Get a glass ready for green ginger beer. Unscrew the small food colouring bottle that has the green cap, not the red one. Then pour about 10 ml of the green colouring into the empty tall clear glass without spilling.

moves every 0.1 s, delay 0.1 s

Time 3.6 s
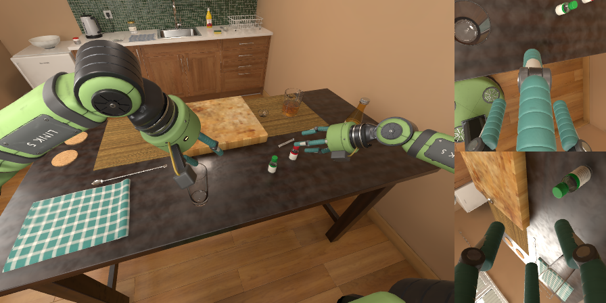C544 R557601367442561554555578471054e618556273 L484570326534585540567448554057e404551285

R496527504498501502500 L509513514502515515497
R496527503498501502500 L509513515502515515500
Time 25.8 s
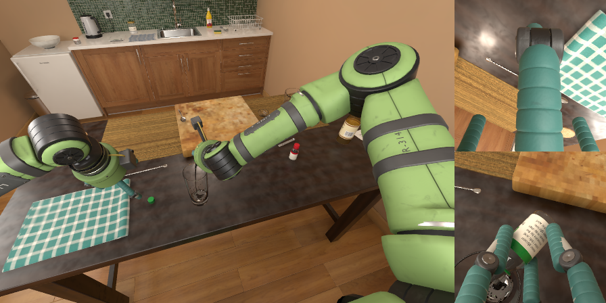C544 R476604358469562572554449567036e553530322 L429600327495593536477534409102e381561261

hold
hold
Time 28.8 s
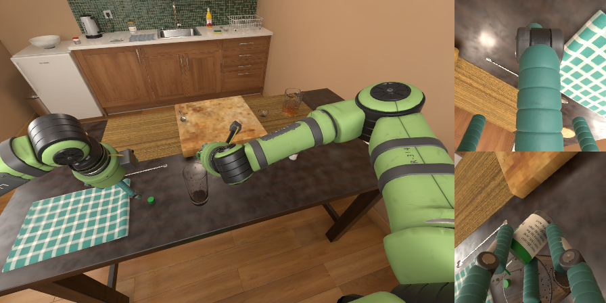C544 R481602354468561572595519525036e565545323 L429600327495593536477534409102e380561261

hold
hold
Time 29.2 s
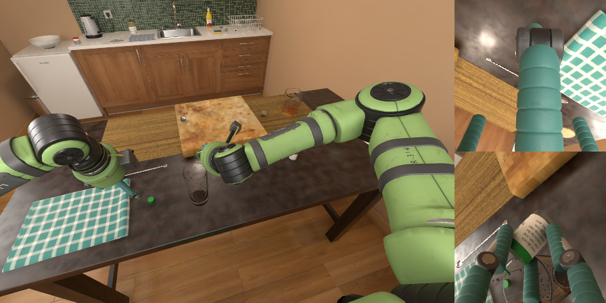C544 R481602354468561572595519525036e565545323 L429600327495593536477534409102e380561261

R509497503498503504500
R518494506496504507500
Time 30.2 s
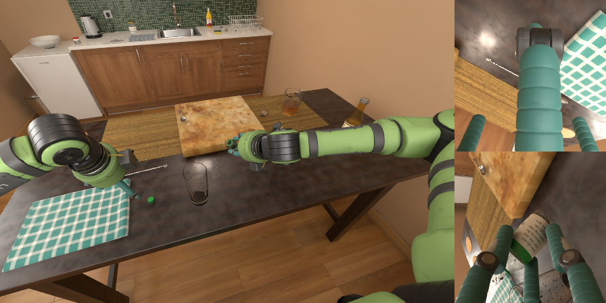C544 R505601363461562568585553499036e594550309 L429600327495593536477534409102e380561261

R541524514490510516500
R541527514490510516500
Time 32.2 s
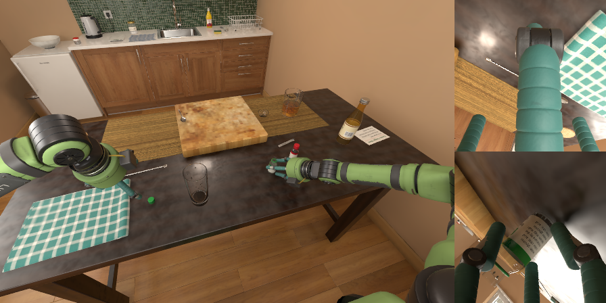C544 R544642376450562561540579453052e605565296 L429600327495593536477534409102e381561261

R502498498
R504495495
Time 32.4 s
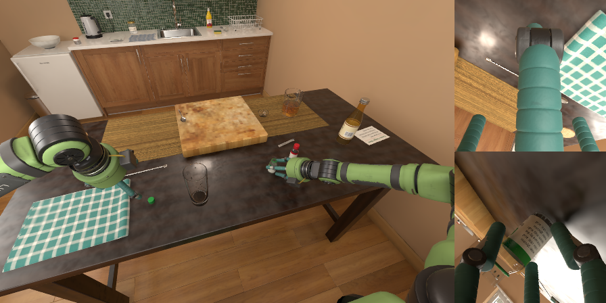C544 R544642376450562561540579453052e605565296 L429600327495593536477534409102e381561261

R508489490
R511483486500500500508
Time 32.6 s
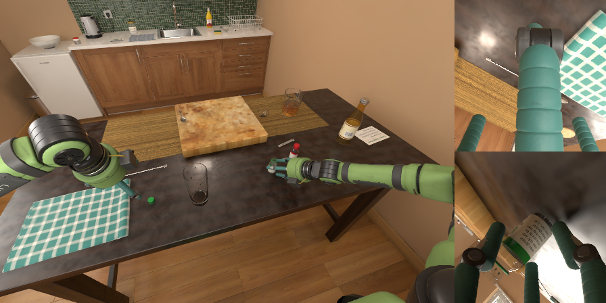C544 R544641376450562560540579453053e606564295 L429600327495593536477534409102e381561261

R513478485
R513474485
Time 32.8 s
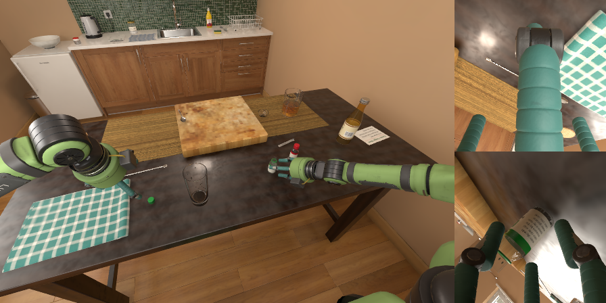C544 R546638373450562561540579453057e608562293 L429600327495593536477534409102e380561261

R513472486500500500513e515481479
R512469486
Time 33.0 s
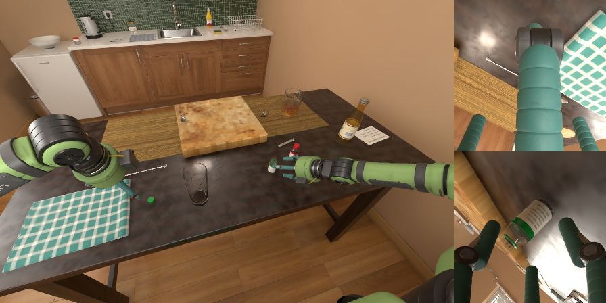C544 R549634370450562561540579453061e611558290 L429600327495593536477534409102e380561261

R510468486
R509462485500500501515
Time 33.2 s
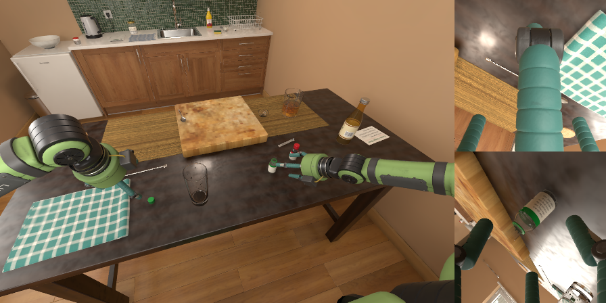C544 R552628368450562561540578453074e614555284 L429600327495593536477534409102e381561261

R510456484
R512452484500500500515e512507462
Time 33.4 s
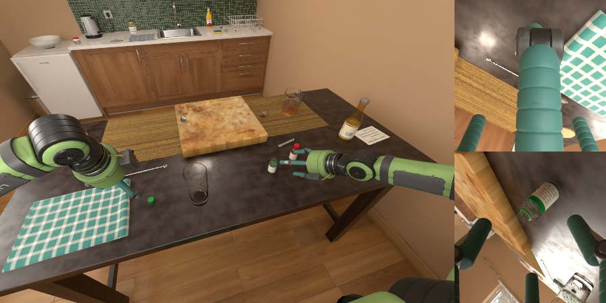C544 R553621365450562561540579453084e617556277 L429600327495593536477534409102e380561261

R511456486e508505468
R510465488500499500504e505503476
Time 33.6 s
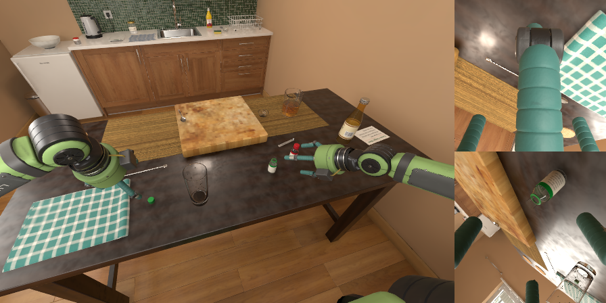C544 R555612362450562561539579453098e619558270 L429600327495593536477534409102e380561261

R506475493e502504486
R504485496e501503492
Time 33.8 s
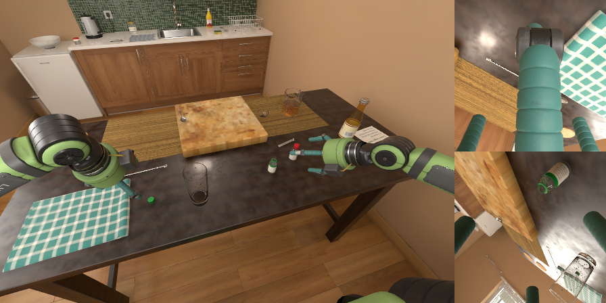C544 R558605359450562561540579453102e620559265 L429600327495593536477534409102e381561261

hold
hold
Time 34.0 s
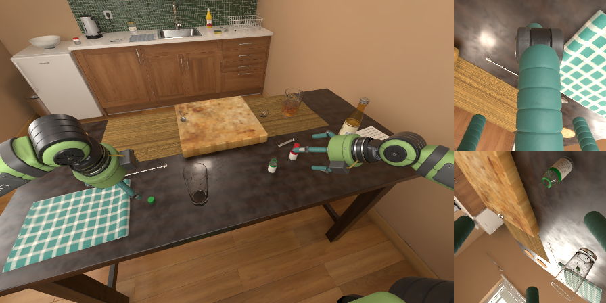C544 R558601358450562561540579453102e621559263 L429600327495593536477534409102e380561261

hold
hold
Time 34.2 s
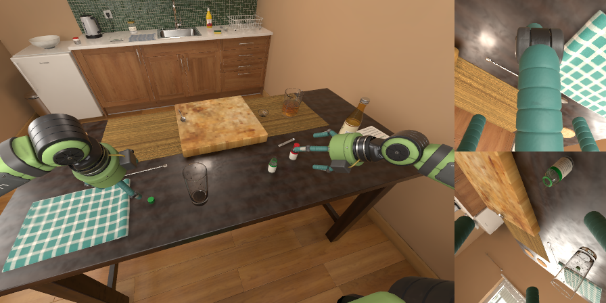C544 R558601358450562560540579453102e621559262 L429600327495593536477534409102e380561261

hold
hold
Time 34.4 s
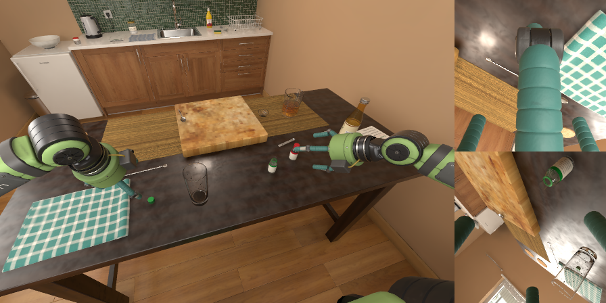C544 R558601358450562560540579453102e621559262 L429600327495593536477534409102e381561261

hold
hold
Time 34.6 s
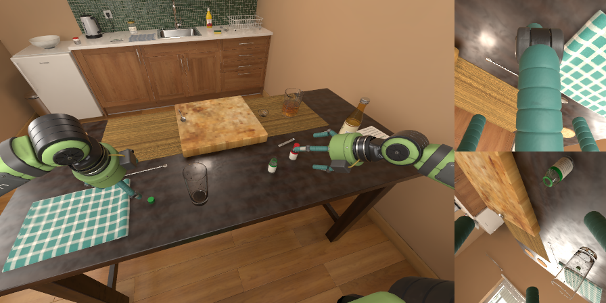C544 R558601358450562561540579453102e621559262 L429600327495593536477534409102e380561261

hold
hold
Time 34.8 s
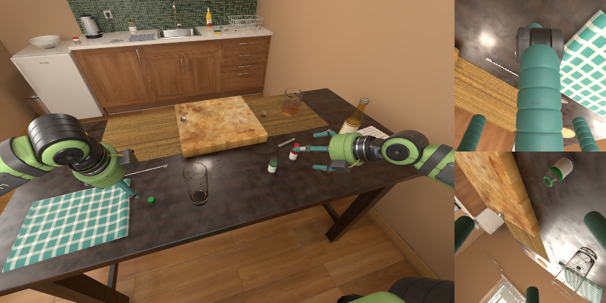C544 R559601358450562561540579453102e621559262 L429600327495593536477534409102e380561261

hold
hold
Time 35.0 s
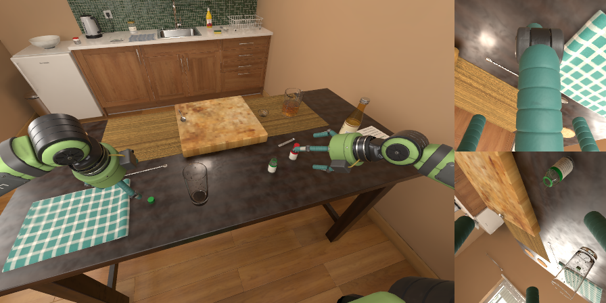C544 R559601358450562561540579453102e621559262 L429600327495593536477534409102e380561261

hold
hold
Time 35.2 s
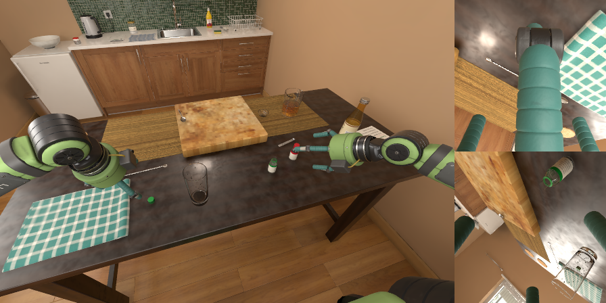C544 R559601358450562561540579453102e621559262 L429600327495593536477534409102e380561261

hold
hold
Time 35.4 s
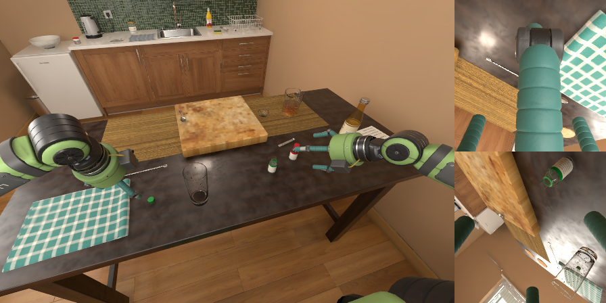C544 R559601358450562561540579453102e621559262 L429600327495593536477534409102e380561261

hold
hold
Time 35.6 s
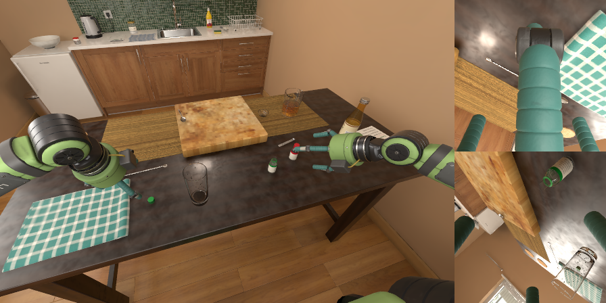C544 R559601358450562561540579453102e621559262 L429600327495593536477534409102e380561261

done
